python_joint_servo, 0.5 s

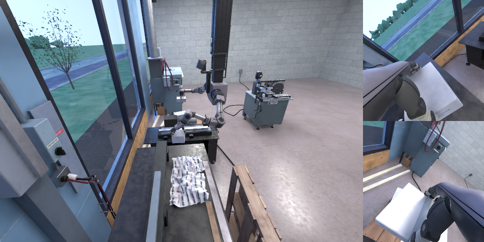R joints 6 62 82 29 -90 87, 388 -731 1006, 1 7 -100, -8 -99 -7, 96, tips 15 -14 122, 26 104 124, 5 104 126, -16 104 123, -38 96 106. L joints 16 63 104 64 -80 5, 499 523 1102, -8 1 -100, -99 14 8, 96, tips 15 5 124, 28 -124 112, 5 -124 116, -18 -124 110, -41 -108 99. Torso joints 516. Base. Camera 545 1765 1922, -5 -87 -48, -100 8 -4
right.servo_j([0.096, 1.083, 1.436, 0.499, -1.575, 1.523])
right.gripper.move(0.096)
right.move_thumb(0.015, -0.014, 0.122)
right.move_index(0.026, 0.104, 0.124)
right.move_middle(0.005, 0.104, 0.126)
right.move_ring(-0.016, 0.104, 0.123)
right.move_little(-0.038, 0.096, 0.106)
left.servo_j([0.281, 1.094, 1.821, 1.119, -1.397, 0.093])
left.gripper.move(0.096)
left.move_thumb(0.015, 0.005, 0.124)
left.move_index(0.028, -0.124, 0.112)
left.move_middle(0.005, -0.124, 0.116)
left.move_ring(-0.018, -0.124, 0.110)
left.move_little(-0.041, -0.108, 0.099)
torso.move(0.516)
base.move(0.000, 0.000, 0.000)

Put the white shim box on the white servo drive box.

right.servo_j([0.112, 1.078, 1.426, 0.491, -1.579, 1.511])
right.gripper.move(0.088)
right.move_thumb(0.016, 0.024, 0.125)
right.move_index(0.028, 0.079, 0.128)
right.move_middle(0.004, 0.087, 0.127)
right.move_ring(-0.019, 0.095, 0.125)
right.move_little(-0.039, 0.100, 0.104)
left.servo_j([0.292, 1.085, 1.822, 1.114, -1.406, 0.093])
left.move_thumb(0.016, -0.038, 0.122)
left.move_index(0.033, -0.107, 0.119)
left.move_middle(0.005, -0.112, 0.119)
left.move_ring(-0.023, -0.114, 0.114)
left.move_little(-0.041, -0.109, 0.099)
base.move(0.041, -0.065, -0.060)
